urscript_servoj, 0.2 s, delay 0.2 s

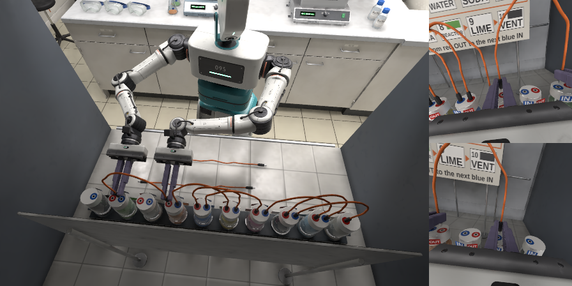R joints 69 39 -66 91 13 -38 61, 750 -160 196, 96 23 -17, 24 -97 0, 11. L joints 91 0 -98 74 13 -86 97, 710 4 198, 96 23 -17, 24 -97 0, 11. Torso joints 355. Base. Camera 903 232 907, -52 -18 -83, -33 94 1
servoj([1.2014, 0.6885, -1.1603, 1.5909, 0.2331, -0.6706, 1.0578]) # right
rq_move(232) # right
servoj([1.5859, 0.0063, -1.7141, 1.2969, 0.2189, -1.5035, 1.6900]) # left
rq_move(232) # left
set_torso([0.355])
set_base([0.000, 0.000, 0.0000])

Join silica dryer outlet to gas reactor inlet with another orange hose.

servoj([1.1755, 0.6827, -1.1544, 1.5834, 0.2031, -0.6581, 1.0689]) # right
rq_move(255) # right
servoj([1.5667, 0.0041, -1.7225, 1.2870, 0.2030, -1.4959, 1.7015]) # left
rq_move(254) # left
